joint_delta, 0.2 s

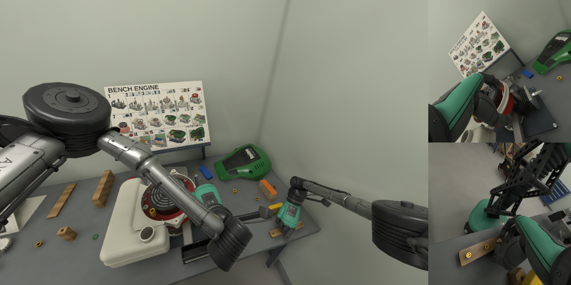R joints 54 37 -90 43 109 -84 -148, 381 -323 9, 0 0 -100, -84 54 0, 9, tips 17 29 107, 18 64 108, 6 43 74, -10 41 66, -22 39 59. L joints 101 7 -121 127 47 -107 143, 349 23 274, 31 16 -94, -88 -32 -34, 69, tips 15 -5 124, 24 -89 126, 6 -89 125, -10 -40 66, -21 -39 60. Torso joints 389. Base. Head 0 35. Camera 95 0 703, 81 0 -59, 0 -100 0

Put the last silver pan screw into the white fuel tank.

R503526496553485524531501t500500500i500500500m500500500r500500500l500500500 L500500500500500500500501t500500500i500500500m500500500r500499500l500500500 B500500500 E500500
